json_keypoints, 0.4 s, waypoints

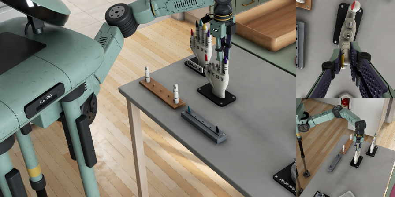R 750 -238 194, 1 0 -100, 99 -11 1, 16. Base. Camera -509 -884 1034, 63 51 -59, 58 -81 -7
{"arm": {"points": [749.4, -237.9, 313.6, 732.4, -236.1, 193.5, 767.9, -240.2, 193.7]}, "base": [0.0, 0.0, 0.000]}

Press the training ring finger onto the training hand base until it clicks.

{"arm": {"points": [751.4, -237.6, 313.6, 728.3, -235.4, 193.6, 773.9, -240.7, 193.6]}, "base": [0.0, 0.2, 0.000]}
